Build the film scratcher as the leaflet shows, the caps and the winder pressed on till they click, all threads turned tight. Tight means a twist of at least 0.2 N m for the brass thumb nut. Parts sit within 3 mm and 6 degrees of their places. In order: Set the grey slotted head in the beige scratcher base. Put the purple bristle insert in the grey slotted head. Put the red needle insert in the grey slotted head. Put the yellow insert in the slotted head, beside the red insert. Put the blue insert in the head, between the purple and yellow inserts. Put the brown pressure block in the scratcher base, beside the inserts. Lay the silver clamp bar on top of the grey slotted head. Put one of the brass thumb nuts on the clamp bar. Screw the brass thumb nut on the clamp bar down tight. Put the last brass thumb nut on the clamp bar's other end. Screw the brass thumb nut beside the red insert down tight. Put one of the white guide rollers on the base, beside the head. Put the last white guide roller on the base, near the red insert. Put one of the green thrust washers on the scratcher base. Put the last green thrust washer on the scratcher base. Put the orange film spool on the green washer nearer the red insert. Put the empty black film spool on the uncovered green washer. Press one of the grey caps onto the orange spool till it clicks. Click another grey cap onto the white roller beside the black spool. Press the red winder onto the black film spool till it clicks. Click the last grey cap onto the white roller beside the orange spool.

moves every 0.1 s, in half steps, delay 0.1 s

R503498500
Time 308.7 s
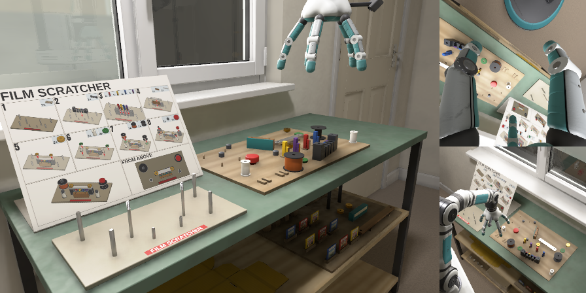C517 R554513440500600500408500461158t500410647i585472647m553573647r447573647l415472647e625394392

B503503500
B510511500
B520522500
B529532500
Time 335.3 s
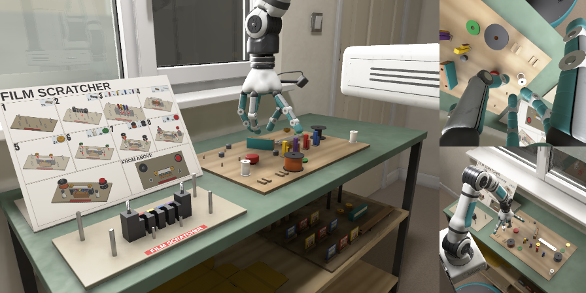C517 R526554464500600500405499469030t500477647i612464630m514519646r487518647l391464632e568406425

R586500601501580499500
R585504600501580499500
R579518595501574499500
R571534582501566499500
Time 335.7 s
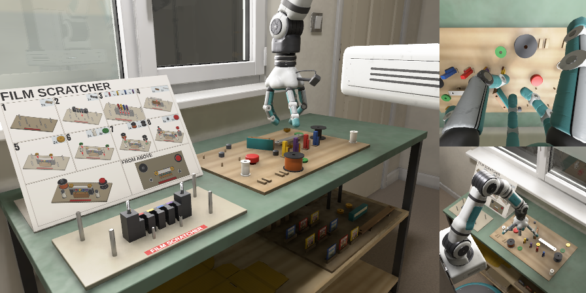C517 R544555485500600499404500529030t500477647i612464629m514519646r487518647l387463629e576408435

R556546566501554499500
R541550547501538499500
R523540526501522499500
R512524511
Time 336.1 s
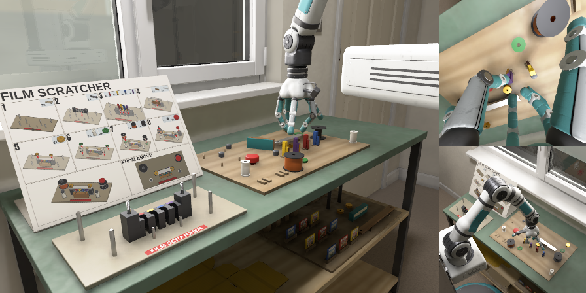C517 R555565499500600499421501561030t500477647i612464629m514519646r487518647l387463629e580416448

R506510503501502501500
hold
R501500499
hold
Rt500502500m499499500r501499500
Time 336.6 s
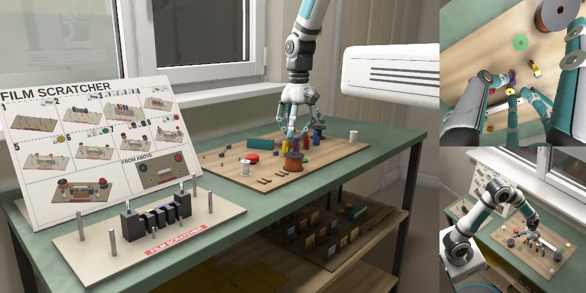C517 R556567499500600500422500563030t500477647i612464629m514519646r487518647l387463629e579418450

R501502499t500505500m497496500r503496500
R501510499t500505500
R503516500t500505500m497496500r503496500
R503520500t500505500m497496500r503496500
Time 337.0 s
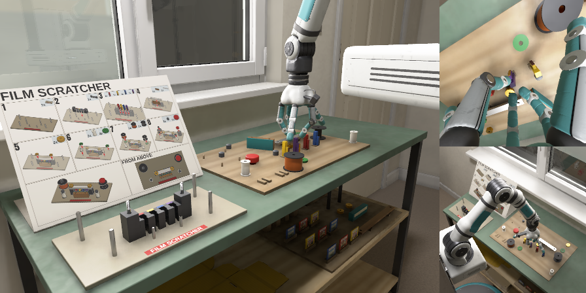C517 R556569499500600500422500563022t500481647i612464629m511516647r489515647l387463629e579419451

R503516500t500505500m497496500r503496500
R501510499t500505500m497496500r503496500
R501504499t500505500m497496500r503495500
Rt500505500m497496500r503495500
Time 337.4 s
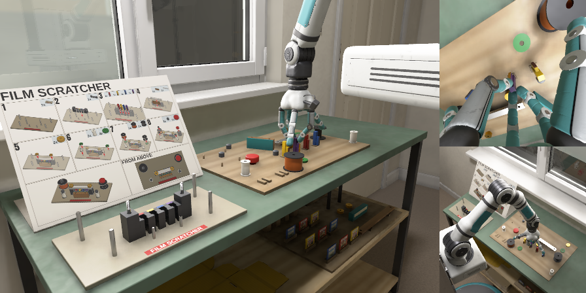C517 R556572499500600500422500563012t500487647i612464629m508512647r492511647l387463629e578422453

Rt500502498m499498498r502498498
Rt500505496i497501502m497496496r503496496l503501503
Rt500509494i494502505m495494495r505494494l506502505
Ri494502505l506502505
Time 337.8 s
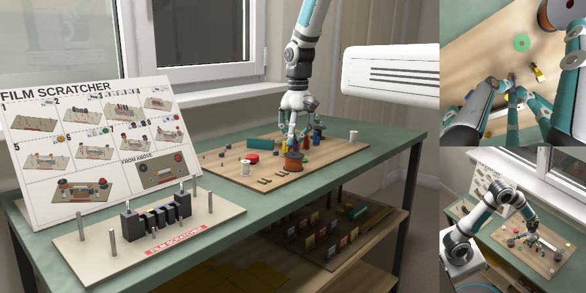C517 R556573499500600500422500563009t500488647i611464631m508510646r493510647l388464630e578422453

Ri494502505l506502505
Ri494502505l506502505
R503494500i494502504m496494496l506502505
R503492500i494502504l506502504
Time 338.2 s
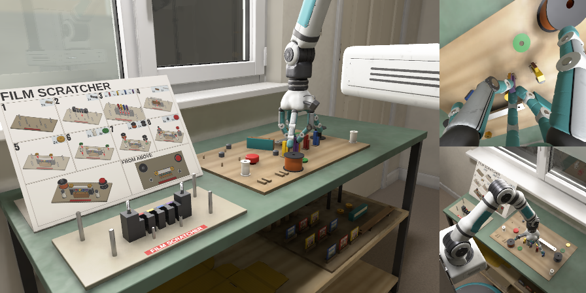C517 R556572499500600500422500563008t500489646i604467637m507511646r493510646l396466636e578422453

R501486499i493502504l506502504
R501480499i493502504l507502504
R501476499i494502504l507502504
R503476500i495501503l507502504
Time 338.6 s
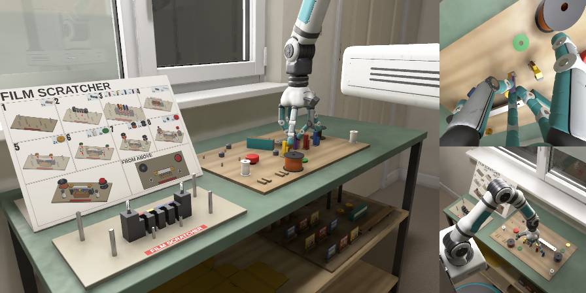C517 R556569499500600500422500563008t500488646i596469641m507510646r493510646l403469641e579420452

R503484500i495501503l506502503
hold
hold
hold
R501486499
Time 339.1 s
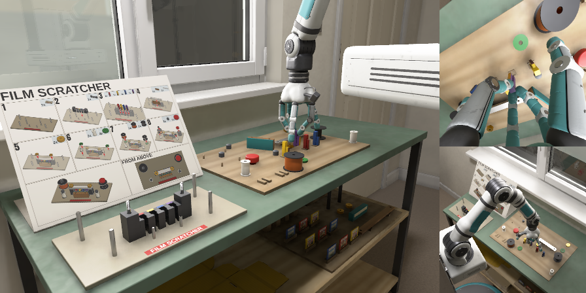C517 R556567499500600500422500563008t500488646i590470645m507510646r493510646l410471645e580418450

R501468499
R501442499i499501500
R498422493
R488418481
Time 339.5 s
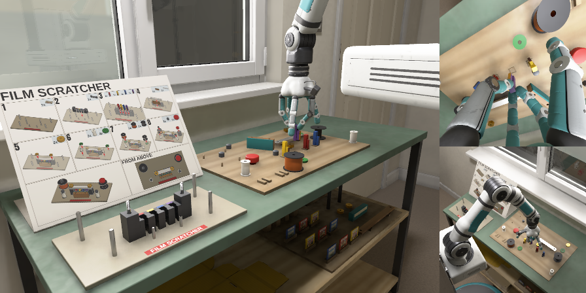C517 R556560499500600500422500563008t500488646i590471645m507510646r493510646l410471645e581414446

R474426466
R457450446
R444474428500500497500
R430490413500498497500
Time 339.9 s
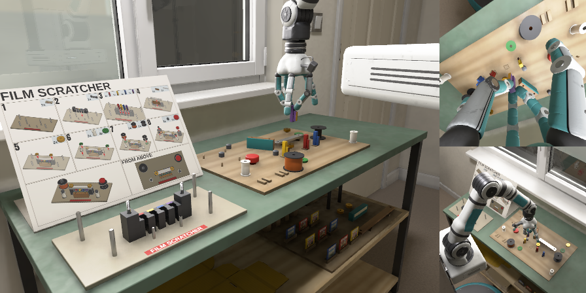C517 R550545492500600500422500563008t500488646i589471645m507510646r493510646l410471645e583405435

R422496404501498499500
R419498401
R421498400501500499500
R422498401503498497500
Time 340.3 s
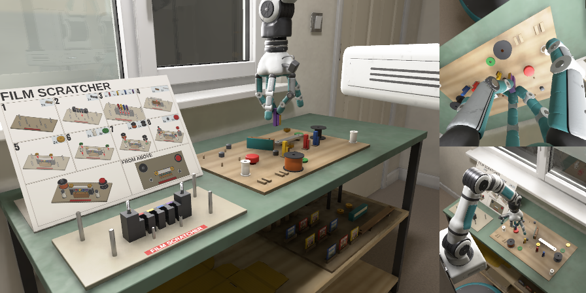C517 R533544472502600502422501562008t500488646i589471645m507510646r493510646l410471645e576402425

R421498400503498497500
R419498401501498496500
R419500401501500496500
R419500401504500496500
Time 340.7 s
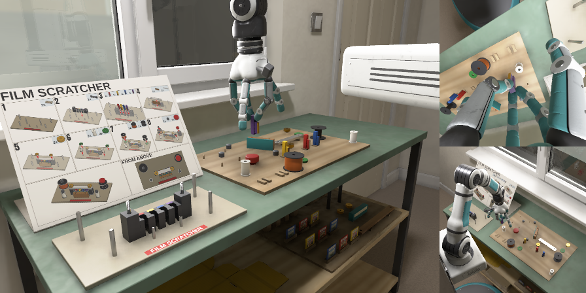C517 R515544451506600504421502562008t500488646i589471645m507510646r493510646l410471645e567402415

R421498400504498496500
R421498400503498494500
R419498401504500493500
R419498401505500494500
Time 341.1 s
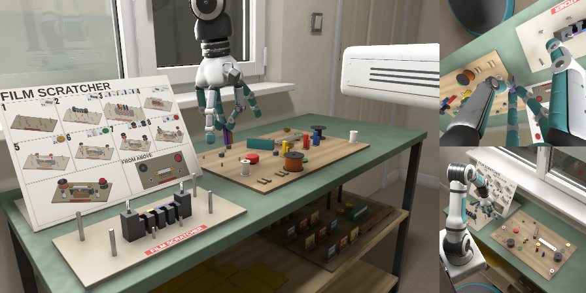C517 R497544429510599508421504561008t500488646i589471645m507510646r493510646l410471645e557406405

R419498401505498494500
R425500406505498491500
R433502416505500491500
R445510432505500494500
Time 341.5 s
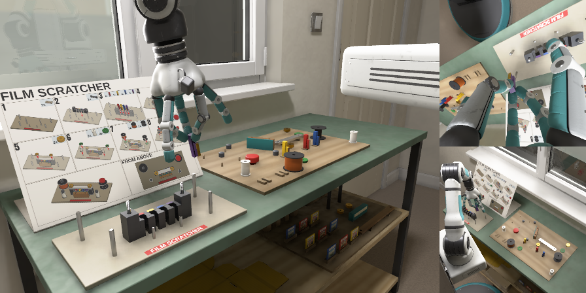C517 R480544408517598512421506561008t500488646i589471645m507510646r493510646l410471645e545415395

R462524450503498497500
R478542470501498499500
R491556486
R498560496
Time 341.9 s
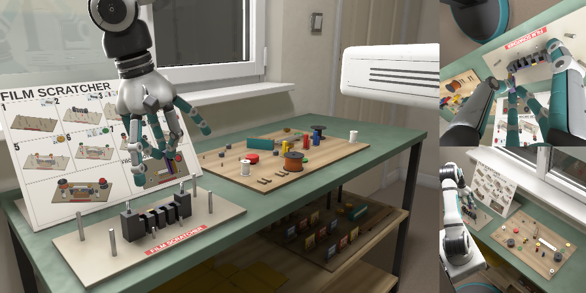C517 R470550397521597516421507561008t500488646i589471645m507510646r493510646l410471645e537424389

R501554499
R503540500
R503524500
hold
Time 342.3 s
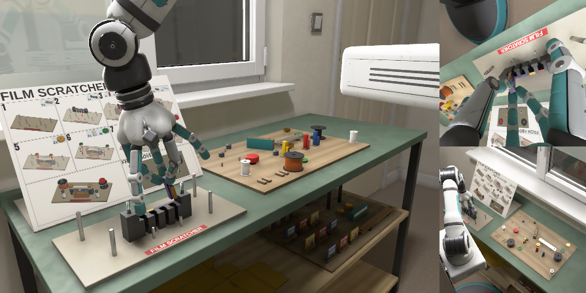C517 R470562396521597516421507561008t500488646i589471645m507510646r493510646l410471645e532431388

R503500500
hold
hold
R501500499
R501504499501500499500
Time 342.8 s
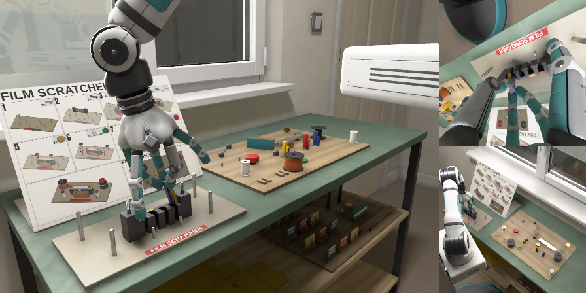C517 R470563396520597516421507561008t500488646i589471645m507510646r493510646l410471645e532432388

R501504499
R500504500
R499502499
R498502496499498501500
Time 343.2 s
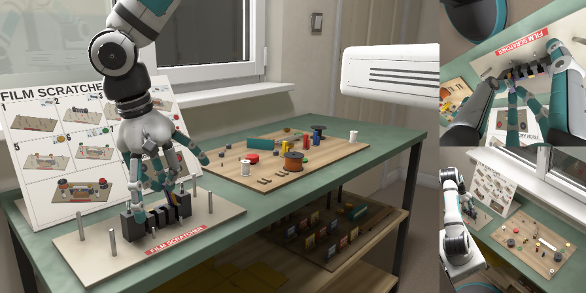C517 R469564396521596516421507561008t500488646i589471645m507510646r493510646l410471645e531433388

R503502500495498506500
R507504504491500510500
R507502504
R504500501497500503500
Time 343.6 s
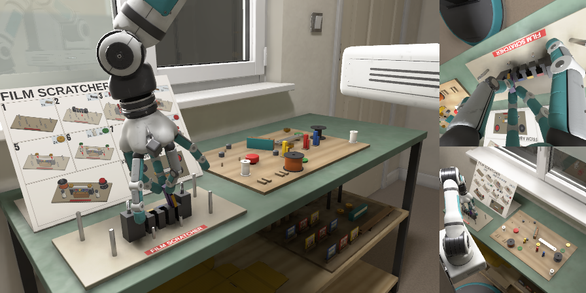C517 R470565396517598512420506560008t500488646i589471645m507510646r493510646l410471645e532432389

hold
hold
R509500505491500510500
R515502511483500519500
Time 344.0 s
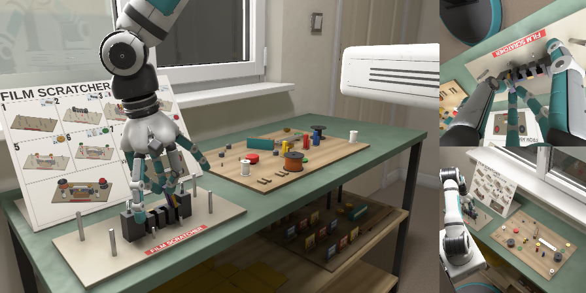C517 R470566396515598511420506560008t500489646i589471645m507510646r493510646l410471645e532431390

R516506512481500521500
R512512508485500516500
R506522505
R501526501
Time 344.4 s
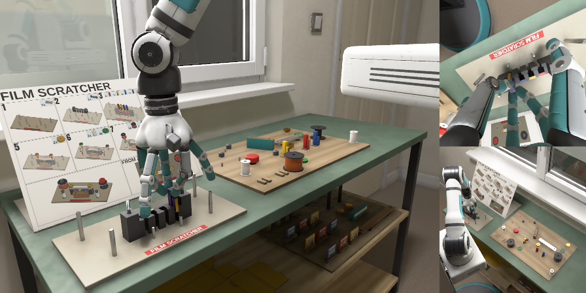C517 R472568398502600499419502559008t500488646i589471645m507510646r493510646l410471645e535426394

R501522499
R503512500
hold
R503500500
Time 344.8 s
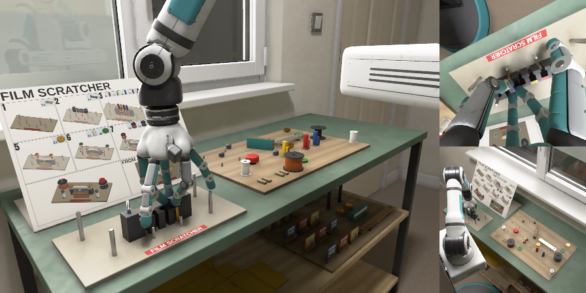C517 R472572398502600499419502559008t500489646i589471645m507510646r493510646l410471645e534429395

hold
hold
R501498499t500507497m498496498r503496498
R501496499t500502499m499499499r501499499
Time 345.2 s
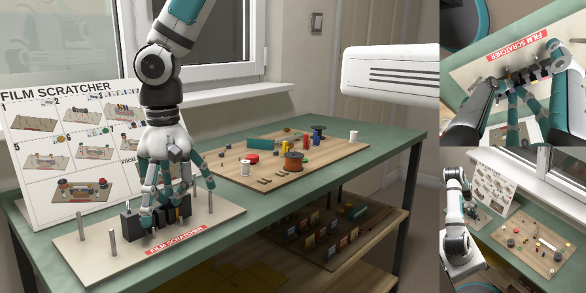C517 R472573398502600499419502559008t500489646i589471645m507510646r493510646l410471645e534429395

Rt500499500m500501500r500501500
hold
Rt500499500m501500500r500500499
Rm501501500r499501500
R503496500t500499500i502499499l499500499
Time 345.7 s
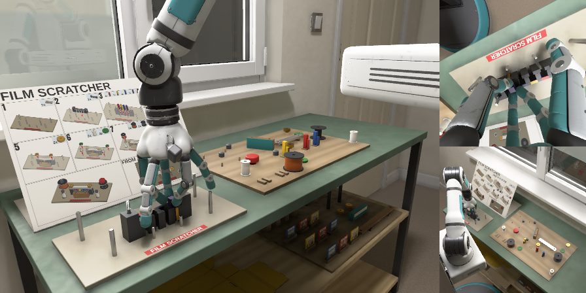C517 R472572398502600499419502559011t500487647i589471645m508512646r492511646l410471645e534429395

R503486500t500495499m502503500r497503500
R503470500t500492500i511496494m505506500r495506500l489496494
R501444501t500492500i513496492m505506500r495506500l484495490
R504426504t500494500i516495490
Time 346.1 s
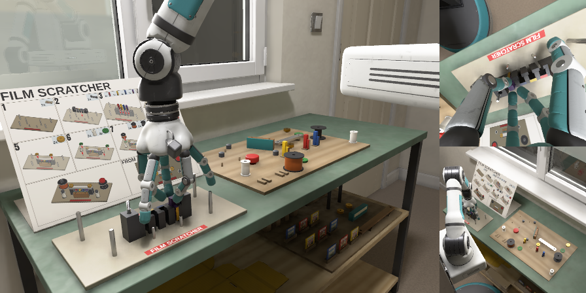C517 R472569398502600499419502559019t500482646i592470643m510514646r490514646l408470643e535427395

R515428513500502500500t500497500i513496491l489496492
R528444528500504500500i510497493l493498495
R542468549500506500500i505498495r500501500l494498495
R557486565500506500500l496499497
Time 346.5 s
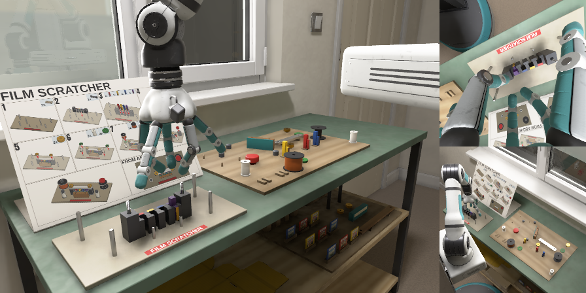C517 R475555401502600499420502560030t500477646i610464632m514518646r486518646l391465633e543417396

R573496581500508500500i502499498
R580498593501510501500
R585498597501510501500
R585498597503510500500i502500498
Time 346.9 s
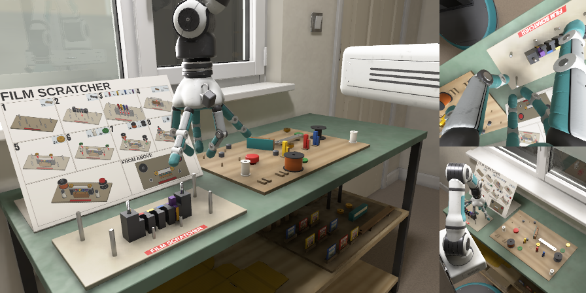C517 R489554418501600499424501565031t500476647i611464631m514518646r486519646l387463629e551411404

R585498597501510499500
R585498597501510499500
R585498597501510499500i502499498
R586500596503508500500
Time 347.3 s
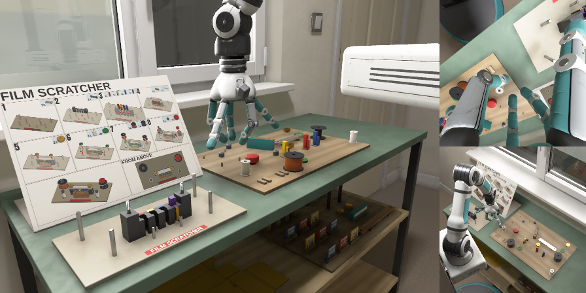C517 R507554440500600499429501571031t500476647i611464631m514518646r486519646l387464629e559407414

R585498597503510500500
R585498597501510499500i501500499
R585498597501510499500
R585498597503510500500
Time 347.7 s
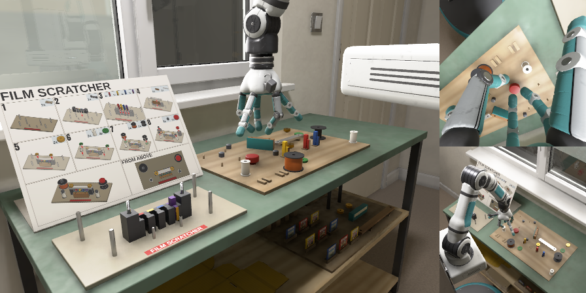C517 R525554461500600499434501576031t500476647i613463629m514518646r486519646l387464629e568406425

R585498597503510500500i501499499
R585498600501510499500
R585502600501510499500
R583506599501510499500i501500499
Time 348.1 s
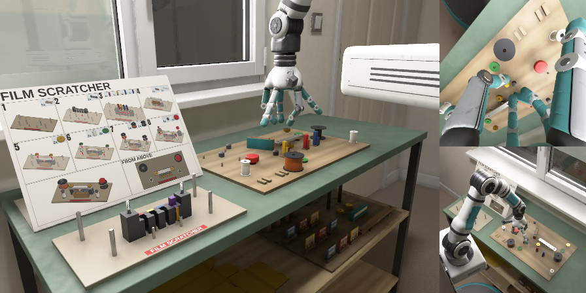C517 R544554482500600499440501580031t500476647i612463630m514518646r486519646l387464629e577407435

R577520591501508499500
R571534580501508499500
R554546562503506500500
R539550546503504500500
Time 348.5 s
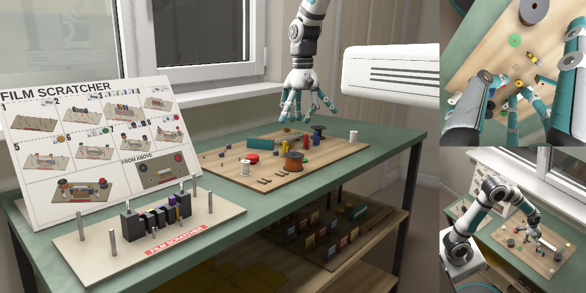C517 R560558502500600499446501584031t500476647i613463629m514518646r486519646l387464629e584413447

R523540526
R509524511500502500500
R504510501
hold
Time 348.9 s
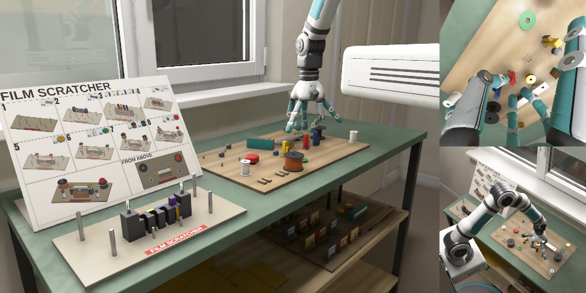C517 R566567508500600499448501585031t500476647i613463629m514518646r486519646l387464629e585420454

hold
hold
R500504500t500503500m498498500r502498500
R500510500t500505500m497497500r503496500
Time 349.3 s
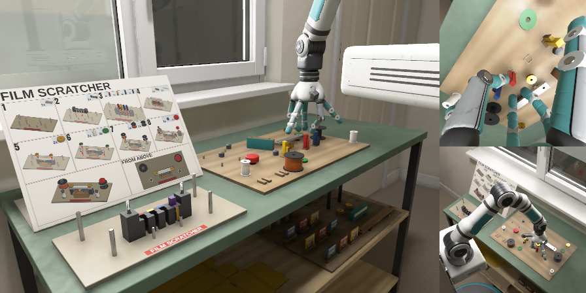C517 R566567509500600499448501585031t500476647i613463629m514518646r486519646l387464629e585420455

R501516499t500505500m497497500
R503520497t500505500m497496500r503496500
R501516499t500505500m497496500r503496500
R501510499t500505500m497496500r503496500
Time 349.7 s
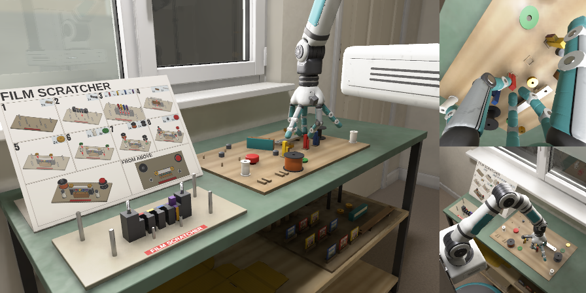C517 R566571508500600499448501585020t500483647i613463629m510515647r490515647l387464629e585423456

Rt500505500m497496500r503496500
Rt500505500m497496500r503496500
Rt500505500m497496500r503495500
Rt500502499m499499499r501498499
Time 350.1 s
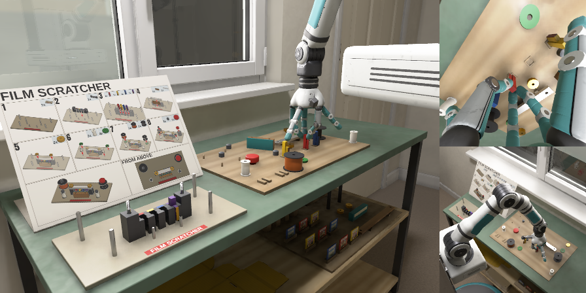C517 R566572509500600499448501585011t500487648i613463629m508511647r492511648l387464629e584424457

Rt500505496i498501502m498496497r503496496l501500501
Rt500508494i494502505m496494495r504494494l504501503
Rt500510494m495493495r505493495l507502506
Rt500509495i494502505m496494496
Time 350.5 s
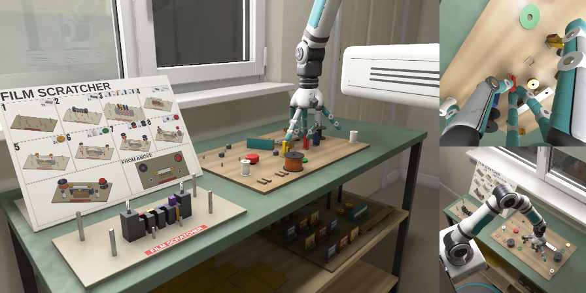C517 R566572508500600499448501585009t500488646i610465632m507510646r493511646l390464632e584424457

R503496500i494502505l506502505
R503492500i494502505l506502505
R501486499i494502504l506502505
R501480499i494502504l506502504
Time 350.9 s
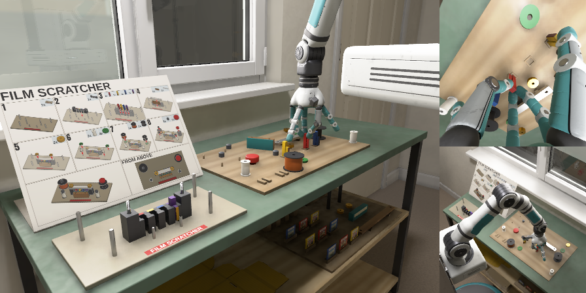C517 R566571509500600499448501585009t500488646i603467637m507510646r493511646l397466638e585423457

R501476499i493502504l503501502
R501476499i493502504
Ri493502504l502501501
Ri494502503
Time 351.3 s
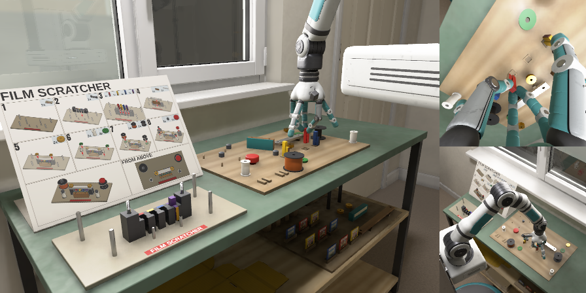C517 R566567508500600500448500585009t500488646i595469642m507510646r493511646l401468641e585420455

R503498500
Ri497501501r504493496l503501502
hold
hold
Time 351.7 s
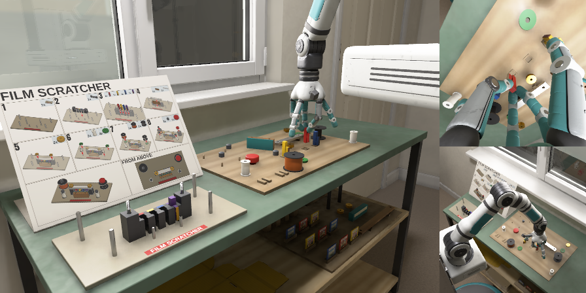C517 R566567508500600499448501585009t500488646i590471645m507510646r493511646l404469642e585420454

R501486499
R500470500
R500444497
R498424493
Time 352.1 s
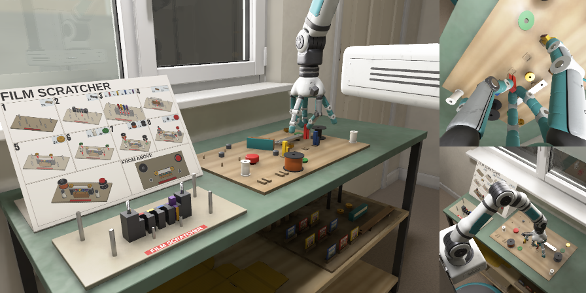C517 R566563509500600500448500585009t500488646i589471645m507510646r493511646l406470643e586418453

R488418484
R474426469
R457448449500500500500
R444470434500498500500
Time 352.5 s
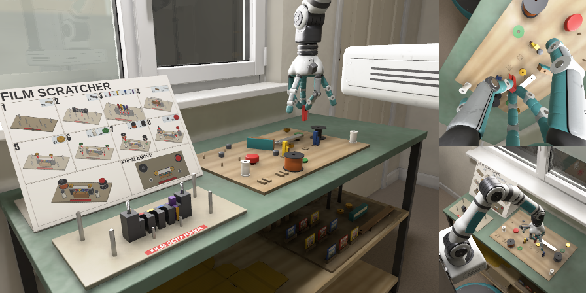C517 R562546504500600500448500585009t500488646i589471645m507510646r493511646l406470643e587408442

R432488417
R424496408499498501500
R421498405497498503500
R420498404
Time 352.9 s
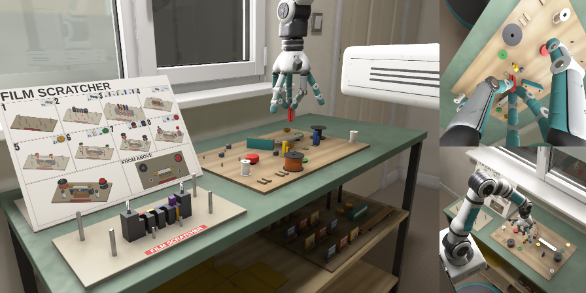C517 R546544485500600500447500585009t500488646i589471645m507510646r493511646l406470643e582403432

R420500404496500504500
R420500404496498504500
R420498407496498504500
R418498405495498506500
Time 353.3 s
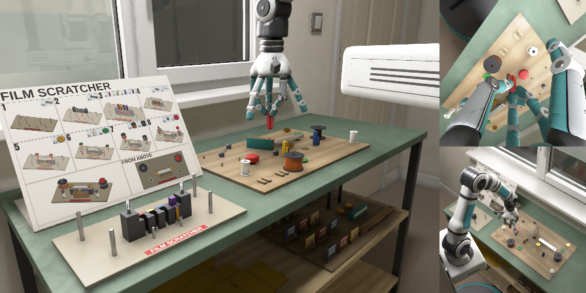C517 R528544465498600498446501584009t500488646i589471645m507510646r493511646l406470643e575402423

R420498404495498506500
R420498404495500506500
R418498405493500507500
R418498405493498507500
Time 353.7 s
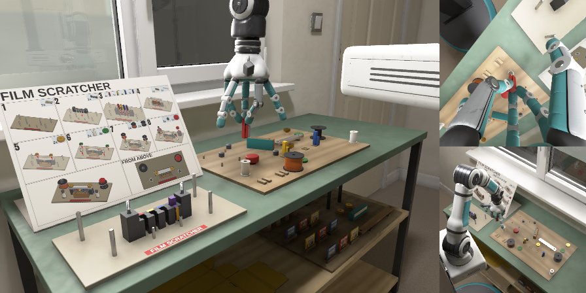C517 R510544444495600495445502584009t500488646i589471645m507510646r493511646l406470643e569402415

R418498405493498507500
R418498405493498507500
R420498404492498509500
R420500404492498509500
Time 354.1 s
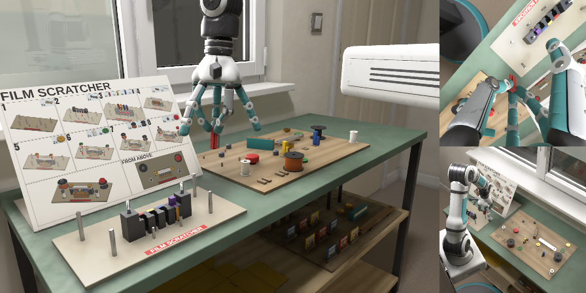C517 R491544423491599491444502583009t500488646i589471645m507510646r493511646l406470643e561404408

R418498405492500509500
R420498407492500509500
R424498414492498509500
R430502422492498509500
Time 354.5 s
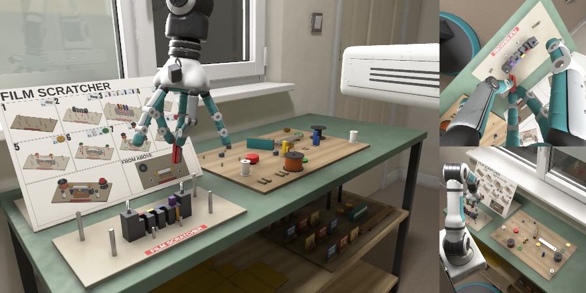C517 R474544402486598486443504582009t500488646i589471645m507510646r493511646l406470644e553408401

R446512438492500509500
R461524454
R477542474497498506500
R489556488
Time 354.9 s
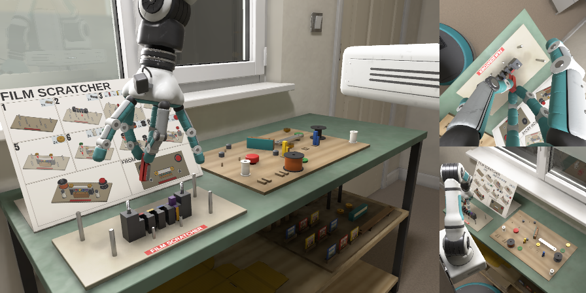C517 R463548390482597482443504582009t500488646i589471645m507510646r493511646l406470644e546414396

R498560496499500501500
R500552500
R501538501
R504522501
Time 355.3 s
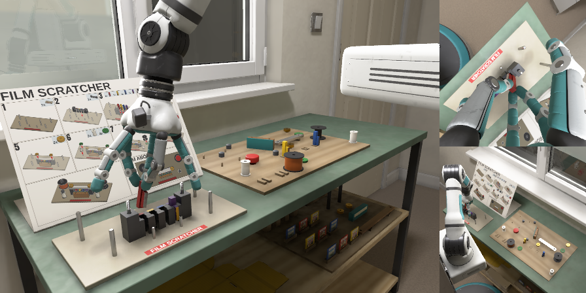C517 R462561389481596482443504582009t500488646i589471645m507510646r493511646l406470644e540421396

R503508500
hold
hold
R503502500500504500500
